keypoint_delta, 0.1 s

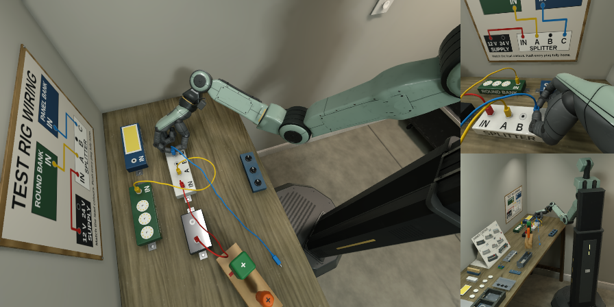R -169 685 384, 8 79 -61, -99 -3 -17, 0, tips 23 42 129, 24 69 131, 8 54 75, -13 52 67. Base. Camera 738, 4 87 49, 100 -5 0

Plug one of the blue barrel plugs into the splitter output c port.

R500504500495501499504501501t501507497i501493496m500500500r500500500 B500500500
